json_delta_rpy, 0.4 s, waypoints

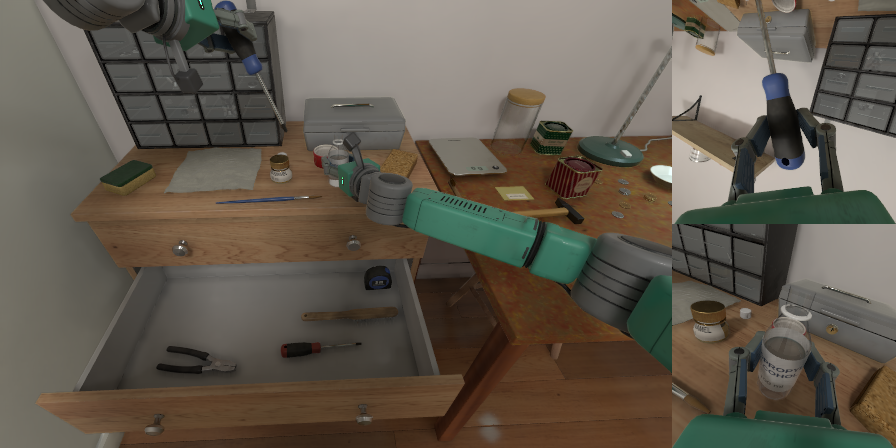R 765 -37 383, 91 37 -16, 38 -93 0, 41. L 712 124 638, 81 -45 -38, 27 86 -44, 33. Base. Camera 129 -4 745, 75 -4 -66, -5 -100 0

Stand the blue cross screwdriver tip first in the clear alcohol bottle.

{"right": {"position": {"x": 0.0, "y": -0.5, "z": 0.1}, "rotation": {"roll": 0.0, "pitch": -0.1, "yaw": 0.0}, "grip": 0.34}, "left": {"position": {"x": 27.2, "y": -105.1, "z": 5.3}, "rotation": {"roll": 14.3, "pitch": -9.2, "yaw": -20.2}, "grip": 0.21}, "base": {"forward": -0.1, "left": -0.1, "turn_left": 0.0}}
